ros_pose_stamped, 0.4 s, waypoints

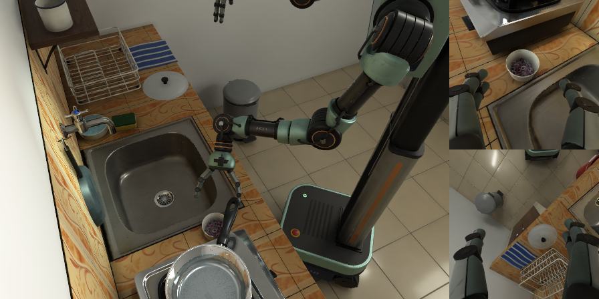R 657 -237 1162, 0 0 -100, 0 100 0, 126, tips 0 -75 146, 12 74 147, -12 74 147. L 438 433 894, -15 75 -65, 98 21 0, 119, tips 0 69 146, 12 -67 147, -12 -67 147. Camera 208 1015 1866, 22 -61 -76, -94 -34 0
right_pose: {position: {x: 0.6565, y: -0.2374, z: 1.1624}, orientation: {x: 0.000, y: -1.000, z: 0.001, w: 0.001}}
right_gripper: {position: 0.1261}
right_thumb: {thumb_x: 0.0000, thumb_y: -0.0749, thumb_z: 0.1456}
right_index: {index_x: 0.0115, index_y: 0.0736, index_z: 0.1467}
right_middle: {middle_x: -0.0115, middle_y: 0.0736, middle_z: 0.1467}
left_pose: {position: {x: 0.4376, y: 0.4330, z: 0.8938}, orientation: {x: -0.571, y: -0.705, z: -0.267, w: 0.326}}
left_gripper: {position: 0.1189}
left_thumb: {thumb_x: 0.0000, thumb_y: 0.0688, thumb_z: 0.1458}
left_index: {index_x: 0.0115, index_y: -0.0672, index_z: 0.1470}
left_middle: {middle_x: -0.0115, middle_y: -0.0672, middle_z: 0.1470}

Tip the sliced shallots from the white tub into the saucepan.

right_pose: {position: {x: 0.6565, y: -0.2376, z: 1.1624}, orientation: {x: 0.000, y: -1.000, z: 0.001, w: 0.001}}
left_pose: {position: {x: 0.4274, y: 0.4639, z: 0.8666}, orientation: {x: -0.565, y: -0.712, z: -0.261, w: 0.325}}
left_gripper: {position: 0.1081}
left_thumb: {thumb_x: 0.0000, thumb_y: 0.0638, thumb_z: 0.1458}
left_index: {index_x: 0.0115, index_y: -0.0612, index_z: 0.1470}
left_middle: {middle_x: -0.0115, middle_y: -0.0612, middle_z: 0.1470}
